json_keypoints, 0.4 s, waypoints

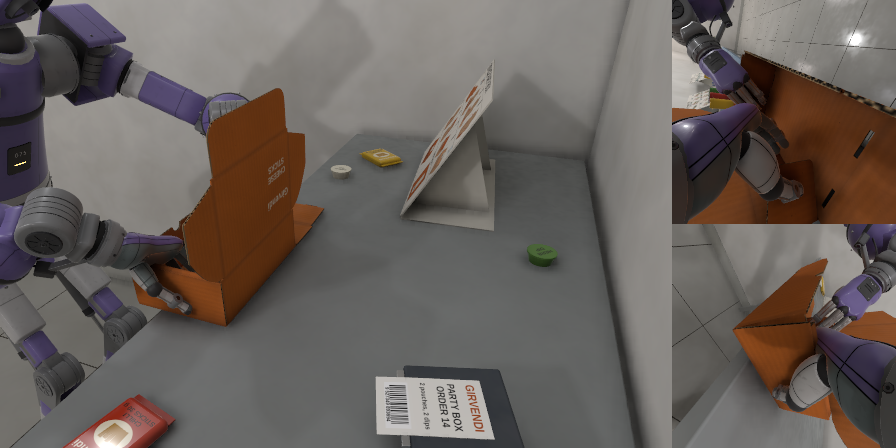R 617 -150 876, 65 2 -76, -8 100 -4, 4, tips 16 37 123, 24 57 124, 4 57 124, -13 56 121. L 612 31 894, 58 9 -81, 7 99 16, 49, tips 16 -12 124, 21 -76 125, 4 -76 125, -13 -77 122. Base. Camera 1082 -598 1336, -39 79 -47, 90 44 0
{"right": {"points": [539.2, -153.1, 967.2, 618.4, -162.6, 876.7, 616.4, -138.3, 875.7], "thumb": [16.2, 37.4, 123.1], "index": [23.6, 56.6, 123.8], "middle": [3.8, 56.7, 124.2], "ring": [-12.6, 55.9, 120.7]}, "left": {"points": [541.7, 19.8, 991.3, 613.9, 64.7, 899.7, 609.3, -3.6, 888.8], "thumb": [16.1, -11.9, 124.4], "index": [21.0, -76.3, 125.4], "middle": [3.8, -76.1, 125.1], "ring": [-12.7, -76.5, 121.7]}, "base": [0.0, 0.0, 0.000]}

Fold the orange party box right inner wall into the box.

{"right": {"points": [539.6, -154.2, 961.3, 618.7, -160.8, 870.8, 617.0, -140.9, 870.0], "thumb": [20.5, 73.7, 102.3], "index": [19.3, 36.2, 113.7], "middle": [5.2, 48.0, 120.1], "ring": [-11.6, 48.9, 116.7]}, "left": {"points": [558.1, 7.1, 986.9, 636.1, 50.0, 899.7, 626.3, -14.3, 884.8], "thumb": [14.1, -14.1, 124.4], "index": [21.2, -76.5, 125.9], "middle": [3.9, -75.7, 125.3], "ring": [-12.7, -76.7, 121.7]}, "base": [0.0, 0.4, 0.000]}
